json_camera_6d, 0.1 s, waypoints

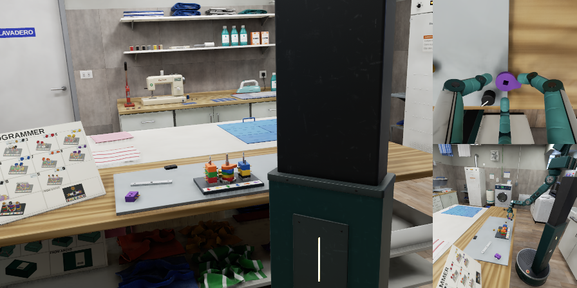R 415 77 1434, 6 97 24, 97 1 -25, 54, tips 0 -35 152, 30 18 152, -31 18 152. Base. Camera 473, -5 -97 -23
{"arm": {"position": [0.415, 0.077, 1.434], "rotation": [0.246, -0.242, 0.938, 0.968, 0.006, -0.252], "gripper": 0.054, "thumb": [0.000, -0.035, 0.152], "index": [0.030, 0.018, 0.152], "middle": [-0.031, 0.018, 0.152]}, "base": [0.000, 0.000, 0.000]}

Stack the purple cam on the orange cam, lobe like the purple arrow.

{"arm": {"position": [0.415, 0.088, 1.436], "rotation": [0.245, -0.244, 0.938, 0.968, 0.006, -0.252], "gripper": 0.047, "thumb": [0.000, -0.031, 0.152], "index": [0.026, 0.016, 0.152], "middle": [-0.027, 0.016, 0.152]}, "base": [0.000, 0.000, -0.001]}
